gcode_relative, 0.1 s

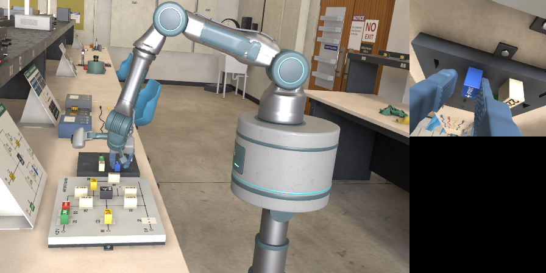R 582 -194 47, 7 -63 -78, 99 11 0, 30. Base. Camera 498 1468 597, -14 -96 -24, -99 12 9

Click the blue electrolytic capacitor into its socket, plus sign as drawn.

G91 G1 X0.0 Y0.0 Z0.0 A0.0 B0.0 C0.0 S0.0
